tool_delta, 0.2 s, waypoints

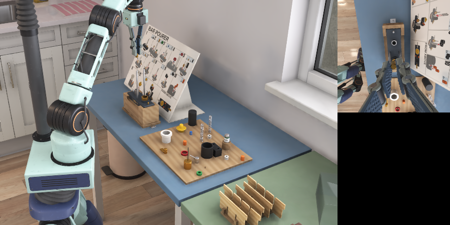R -138 689 1847, 0 100 0, 74 0 68, 11. Base. Camera 1001, 0 48 88, 100 -1 0

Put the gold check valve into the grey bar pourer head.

R509501512499501498497 B500500500
